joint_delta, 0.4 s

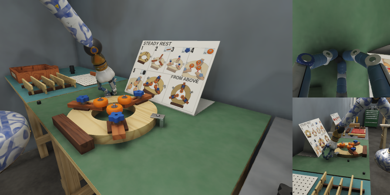R joints -19 38 -10 104 41 17 12, 612 139 19, 39 18 -90, 76 -62 20, 13, tips 0 -16 146, 10 6 144, -13 9 146. Torso joints 536. Base. Camera 191 -551 279, 65 67 -35, 71 -70 -1

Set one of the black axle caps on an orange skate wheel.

R471472463504483528534487t500504499i500500499m503495498 B500500500
